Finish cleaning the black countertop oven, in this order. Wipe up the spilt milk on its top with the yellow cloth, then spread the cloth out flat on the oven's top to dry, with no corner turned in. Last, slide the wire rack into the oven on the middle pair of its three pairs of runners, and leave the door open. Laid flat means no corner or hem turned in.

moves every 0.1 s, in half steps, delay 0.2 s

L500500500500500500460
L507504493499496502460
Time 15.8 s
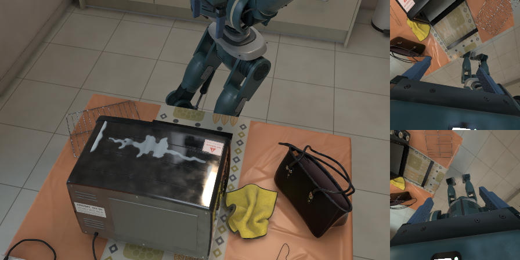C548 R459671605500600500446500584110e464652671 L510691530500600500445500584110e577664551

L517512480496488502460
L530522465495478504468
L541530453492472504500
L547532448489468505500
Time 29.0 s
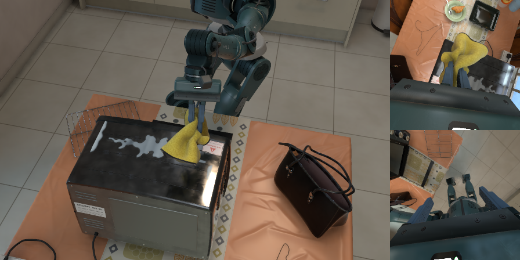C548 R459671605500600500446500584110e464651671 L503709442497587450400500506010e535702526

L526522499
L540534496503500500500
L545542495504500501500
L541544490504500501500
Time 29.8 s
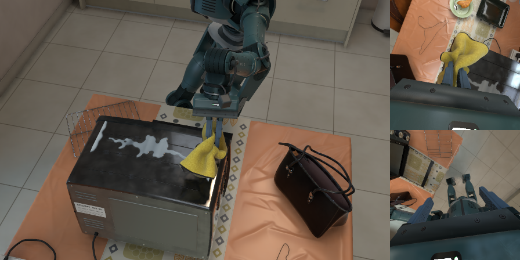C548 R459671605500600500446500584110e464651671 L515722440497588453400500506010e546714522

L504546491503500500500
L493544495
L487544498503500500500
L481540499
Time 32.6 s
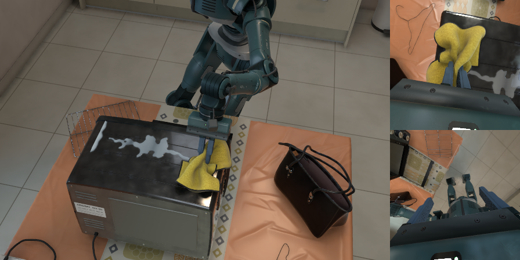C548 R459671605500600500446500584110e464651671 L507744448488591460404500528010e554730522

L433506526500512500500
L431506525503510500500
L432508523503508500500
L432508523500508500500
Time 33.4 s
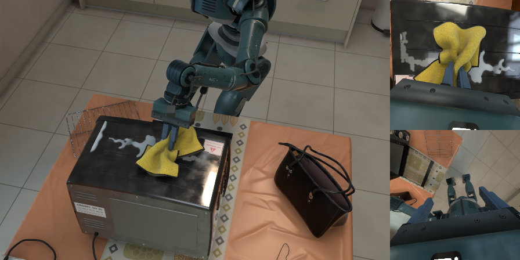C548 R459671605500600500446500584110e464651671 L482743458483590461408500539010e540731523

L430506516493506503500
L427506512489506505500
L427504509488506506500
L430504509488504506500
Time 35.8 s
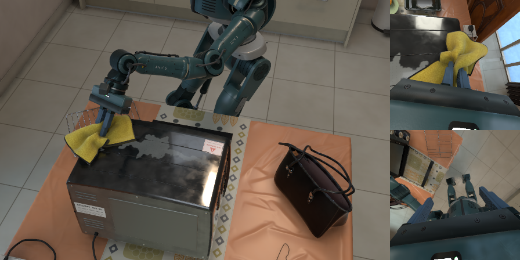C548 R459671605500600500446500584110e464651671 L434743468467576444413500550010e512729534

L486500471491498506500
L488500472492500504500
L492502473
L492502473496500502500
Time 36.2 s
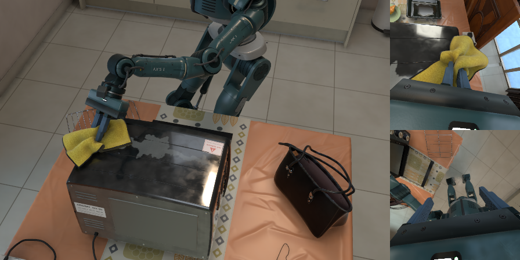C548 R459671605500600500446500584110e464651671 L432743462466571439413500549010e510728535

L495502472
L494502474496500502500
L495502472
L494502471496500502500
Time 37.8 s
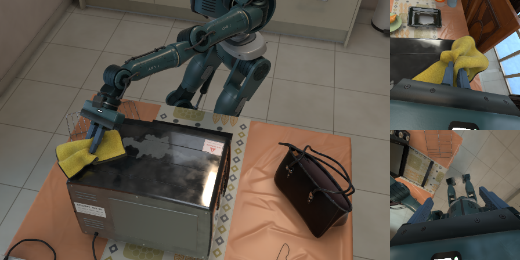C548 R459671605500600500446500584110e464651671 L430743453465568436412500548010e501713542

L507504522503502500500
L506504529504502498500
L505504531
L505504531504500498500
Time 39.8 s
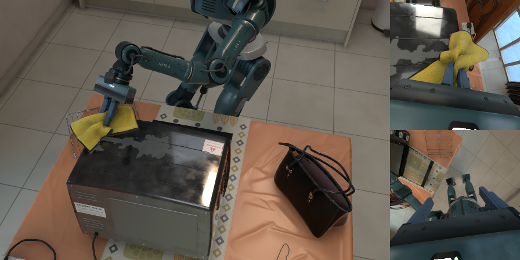C548 R459671605500600500446500584110e464651671 L437743479468575443413500549010e518737532

L550508454505486496500
L551510453505486496500
L551512453505486496500
L550512457505486496500
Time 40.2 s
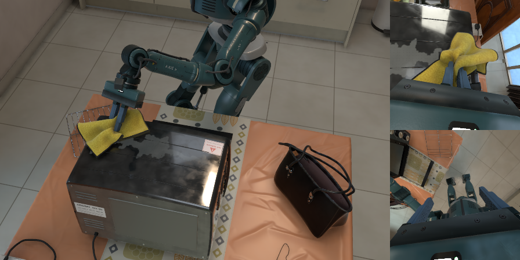C548 R459671605500600500446500584110e464651671 L445743473473577443410500543010e520736530

L544514462505488496500
L531514470505490496500
L518514481
hold
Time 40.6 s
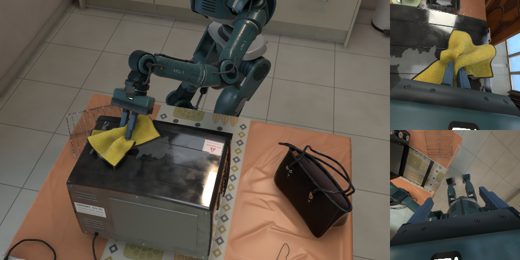C548 R459671605500600500446500584110e464651671 L454743465477579443407499536010e524735529

hold
hold
L510514493
L523512485504494498500
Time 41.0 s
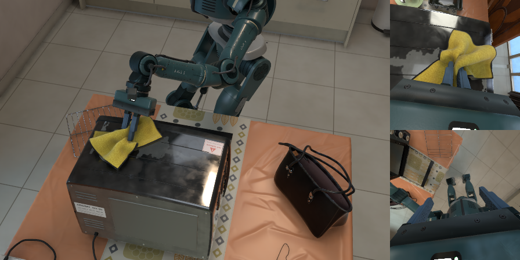C548 R459671605500600500446500584110e464651671 L455743464479579443406500535010e524734528

L540512475507488497500
L558510467508482496500
L568510463508480496500
L573508459508478496500
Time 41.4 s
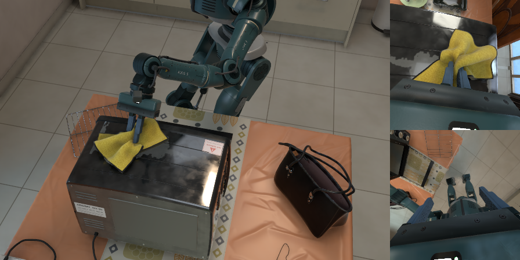C548 R459671605500600500446500584110e464651671 L462743460483581444404500528010e527734527

L573508459508480496500
L571510459507482497500
L571510459507486497500
L571510459507486497500
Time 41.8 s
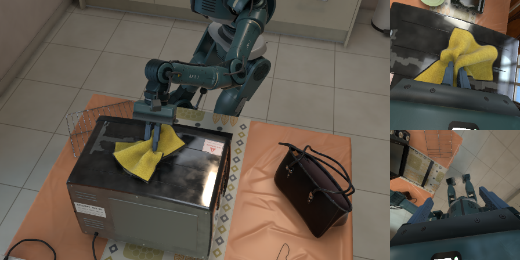C548 R459671605500600500446500584110e464651671 L476742453491584446401500516010e531732525

L571508459507486497500
L568508460506488499500
L568510460506488499500
L565508460506488499500
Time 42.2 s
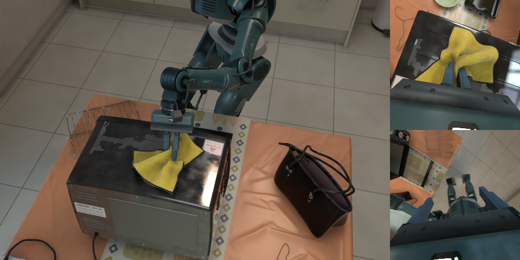C548 R459671605500600500446500584110e464651671 L490743445496586449400500508010e536729524

L560508464504490498500
L552508465503492500500
L544506470503492500500
L541508470
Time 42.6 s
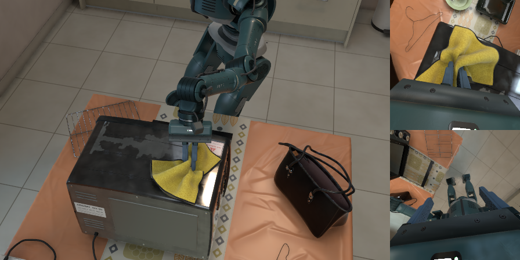C548 R459671605500600500446500584110e464651671 L501743438500587451400501502010e538726523

L539506473501494498500
L536506481501494498500
L528506495503494500500
L516504512
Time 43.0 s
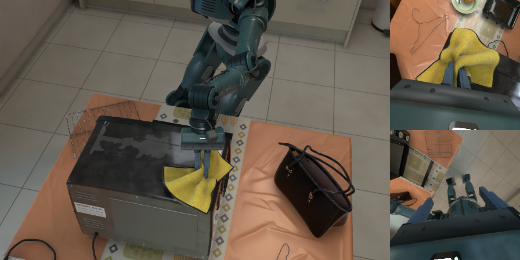C548 R459671605500600500446500584110e464651671 L509744433502588452400501498010e539722522

L501504526
L475502531
L452502532500498500500
L437502534497496500500
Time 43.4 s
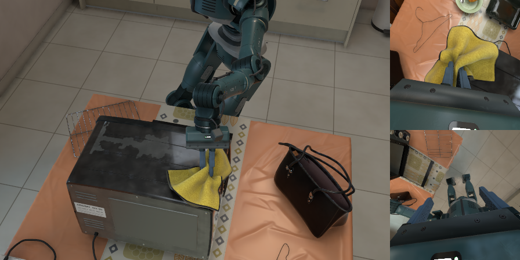C548 R459671605500600500446500584110e464651671 L510744437503588453400501497010e543726522

L432504533496496499500
L430504533496498499500
L430506533497498500500
L428506532496496502500
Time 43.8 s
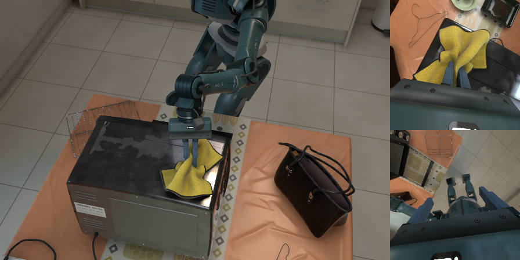C548 R459671605500600500446500584110e464651671 L499743443504586450400502495010e539729523

L428506532496496502500
L428506532497496500500
L432506530497498500500
L443506525497498500500
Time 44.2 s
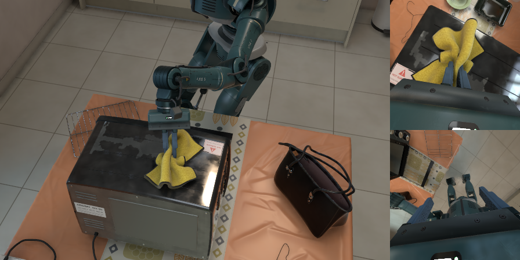C548 R459671605500600500446500584110e464651671 L483743450505584446400501493010e529730526

L457506519
L476508510500498500500
L490508503
hold
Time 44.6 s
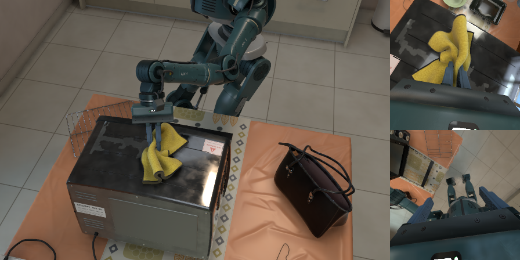C548 R459671605500600500446500584110e464651671 L475742454506583445400501492010e524729528

hold
L497508500
hold
L500508500502500501500
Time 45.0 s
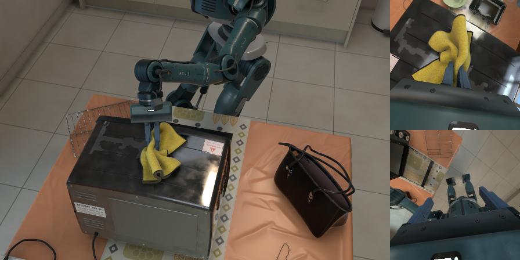C548 R459671605500600500446500584110e464651671 L475742454506583444400502492010e523729528

L517508497503504502500
L537506492503510502500
L553506488503514502500
L554506487503514502500
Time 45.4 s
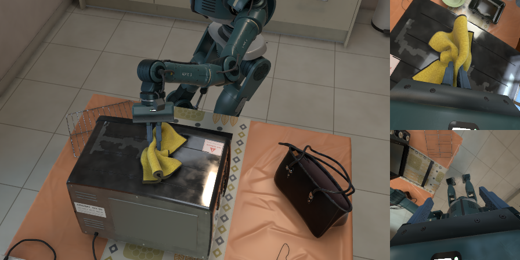C548 R458671605500600500446500584110e464651671 L478742454503583445400500496010e528731526

L536506491
L513506495503502500500
hold
hold
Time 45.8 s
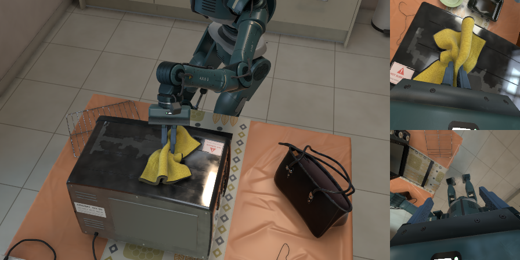C548 R459671605500600500446500584110e464651671 L485742452498584446400499502010e535734525

hold
L501502498500500500540
L500500500500500500540
L501500498500500500540
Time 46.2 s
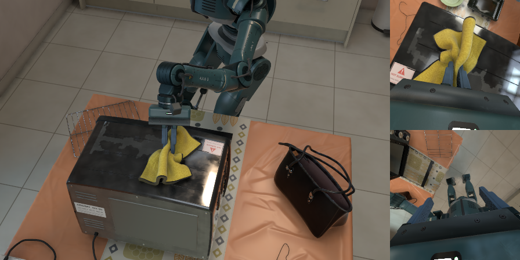C548 R459671605500600500446500584110e464651671 L485742452498584446400499502018e535734525

L500498500500500500540
L500488500500500500540
L498474499
L497460493500502500500
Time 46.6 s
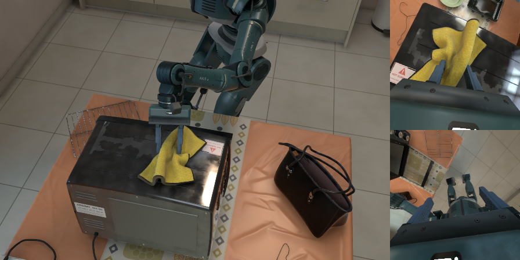C548 R459671605500600500446500584110e464651671 L485741452499584446400500502054e535733524

L496450485497504500500
L494450471492506501500
L492458463487510501500
L491468464488510499500
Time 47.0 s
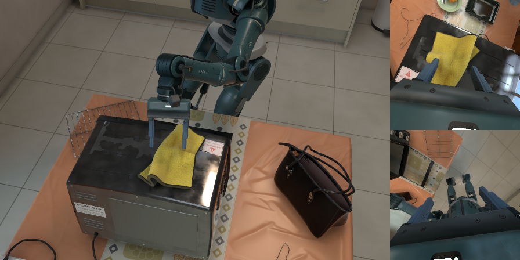C548 R459671605500600500446500584110e464651671 L485733450497583445400499504076e532728524

L492476473490506500500
L494486484
hold
hold
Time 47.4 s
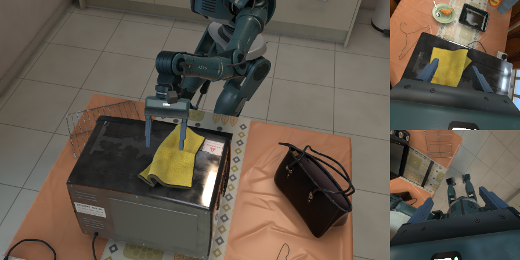C548 R459671605500600500446500584110e464651671 L483726443494579439400500510076e529721525

L500500500
L500502497500502500482
L495512487500504500500
L487526474497506500500
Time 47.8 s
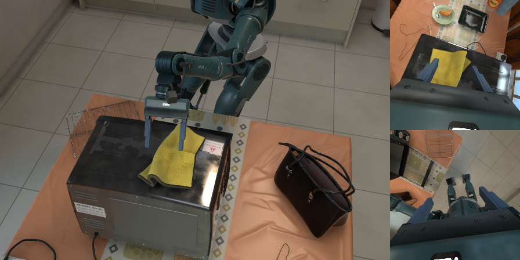C548 R459671605500600500446500584110e464651671 L483726442494579439401500510072e529721525

L479540463497510500500
L477546459497510500500
L485542470497506500500
L493536485
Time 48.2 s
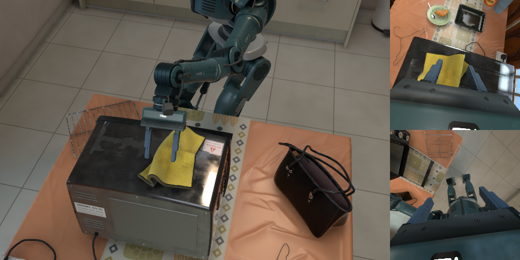C548 R459671605500600500446500584110e464651671 L479734435490578438401500516058e525718526

L499530492
L499522494
L500512497
L500504500
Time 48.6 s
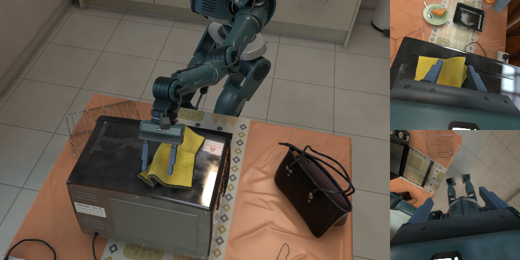C548 R459671605500600500446500584110e464651671 L479740433489578438401500517058e524720527

hold
hold
hold
L500502500
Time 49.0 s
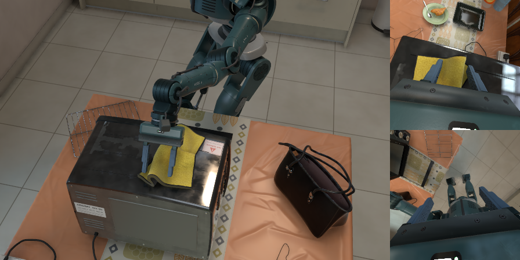C548 R459671605500600500446500584110e464651671 L479741433489578438401500517058e524721527

L500504500
L500504500
L500504500
L500504500
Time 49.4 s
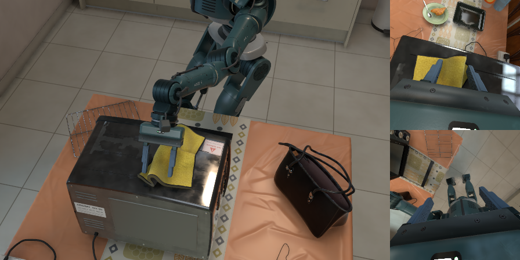C548 R459671605500600500446500584110e464651671 L479742433489578438401500517058e524721527

L499506502500500500526
L498506513497500500500
L497504525494502501500
L495506538489502502500
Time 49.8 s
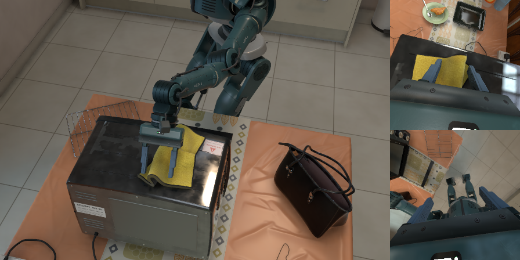C548 R459671605500600500446500584110e464651671 L478743434489577437401500517071e526724526

L493506551488502504530
L491506557489502502500
L494504557492500501500
L497504557494500501500
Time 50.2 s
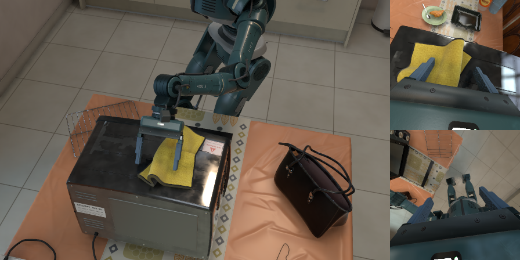C548 R459671605500600500446500584110e464651671 L477744444487571431402500519102e536738525

L498506558
L497506559
L495508558503502500500
L497510557
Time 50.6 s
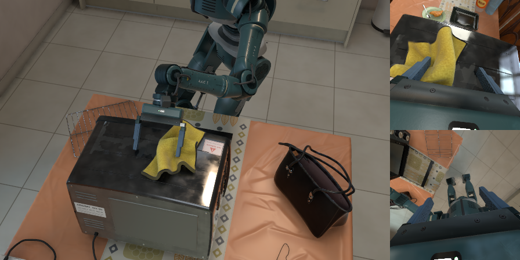C548 R459671605500600500446500584110e464651671 L477744455487569429402500519110e540743526

L498510558
L497512559
L497512557
L495512548
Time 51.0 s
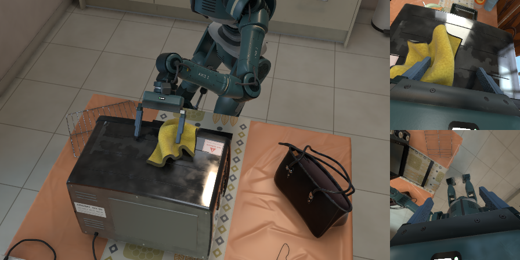C548 R459671605500600500446500584110e464651671 L476744469486569429402501520110e543748527

L494512535
L496512519
hold
hold
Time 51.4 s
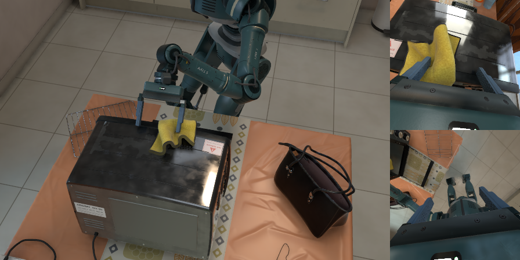C548 R459671605500600500446500584110e464651671 L476744477486569428402501520110e544749527

hold
hold
hold
hold
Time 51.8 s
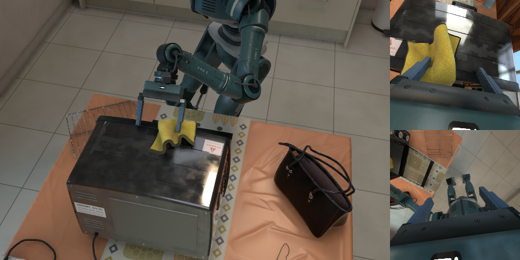C548 R459671605500600500446500584110e464651671 L476744477487569429402501520110e544749527

hold
hold
hold
hold
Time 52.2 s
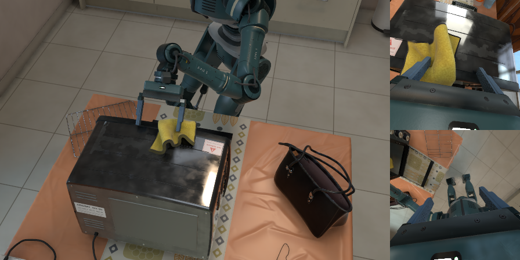C548 R459671605500600500446500584110e464651671 L476744477487569429402501520110e544749527

hold
L498510496
L497510483
L496508468505502503500
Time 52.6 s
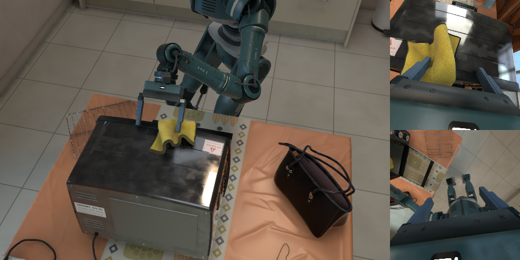C548 R459671605500600500446500584110e464651671 L476744477487569429402501520110e544749527

L495508452506502502500
L496508440
L495508438505500503500
L495508438
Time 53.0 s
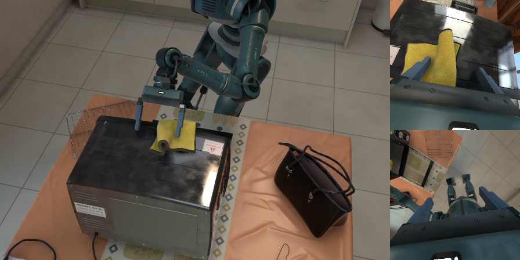C548 R459671605500600500446500584110e464651671 L476744469487570430402501520110e542747527

L496508436505500503500
L496510436
L496510436503502502500
L497510439504502501500
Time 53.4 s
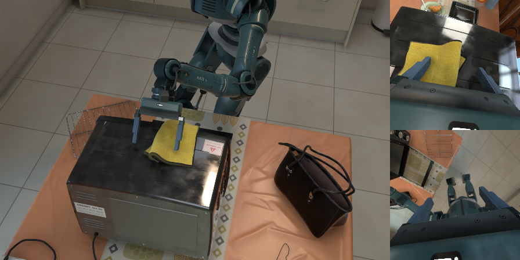C548 R459671605500600500446500584110e464651671 L475744458486572432402500520110e540744526

L495510448
L495510462
L496510478
hold
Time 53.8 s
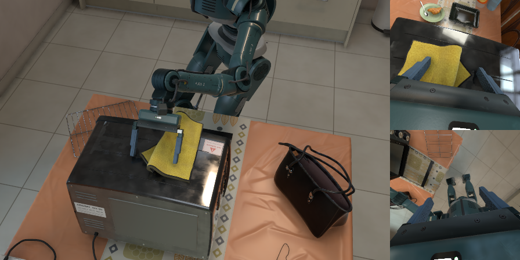C548 R459671605500600500446500584110e464651671 L475744447486573433402500520110e535739526

hold
L498510496
L498506496503502502466
L497496493505510503500
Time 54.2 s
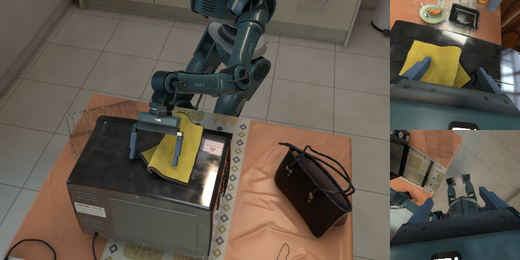C548 R459671605500600500446500584110e464651671 L475744446486572432402500520110e534738526

L496484492506520502500
L499478492506528502500
L500478493507534500500
L503486492507538497500
